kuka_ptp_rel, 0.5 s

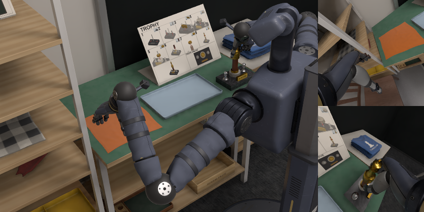R joints 94 66 -88 130 57 -115 144, 466 -346 937, 33 2 -94, 12 -99 2, 55, tips 15 12 125, 24 82 126, 6 81 125, -10 41 62, -22 39 57. L joints 5 70 36 119 76 -100 17, 407 454 1009, 0 0 -100, -100 0 0, 96, tips 15 12 123, 21 -106 124, 4 -106 125, -13 -107 122, -28 -104 102. Torso joints 579. Base. Camera -546 1112 1918, 59 -55 -59, -71 -70 -6

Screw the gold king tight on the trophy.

R: PTP_REL {A1 -2.08, A2 21.60, A3 2.94, A4 2.55, A5 1.64, A6 41.85, A7 -53.84}
R: GRIP(53.9)
R: SET_ring({ring_x 0.0, ring_y 0.4, ring_z 2.4})
R: SET_little({little_x 0.3, little_y -0.3, little_z 2.8})
L: PTP_REL {A1 -0.01, A2 0.02, A3 -0.14, A4 -0.17, A5 -0.04, A6 0.14, A7 -0.10}
